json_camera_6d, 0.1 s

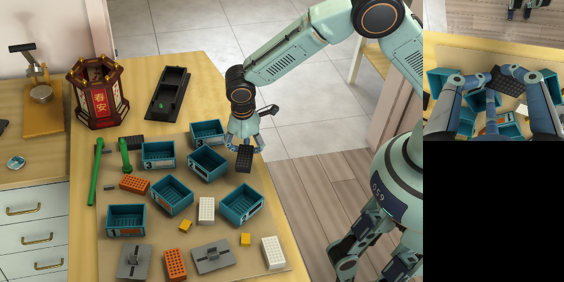R 99 15 1311, 12 61 78, -19 79 -59, 29, tips 0 -13 142, 26 7 147, -26 7 147. Base. Camera 1046, 1 -71 -70
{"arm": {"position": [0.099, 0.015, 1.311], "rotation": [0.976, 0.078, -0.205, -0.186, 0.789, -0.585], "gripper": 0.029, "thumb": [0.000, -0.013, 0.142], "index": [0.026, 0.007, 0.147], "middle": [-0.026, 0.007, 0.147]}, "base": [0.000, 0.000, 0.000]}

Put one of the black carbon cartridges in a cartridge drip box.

{"arm": {"position": [0.099, 0.035, 1.252], "rotation": [0.889, 0.240, -0.390, -0.396, 0.830, -0.393], "gripper": 0.014, "thumb": [0.000, -0.012, 0.141], "index": [0.005, 0.003, 0.139], "middle": [-0.005, 0.002, 0.138]}, "base": [0.000, 0.000, 0.000]}
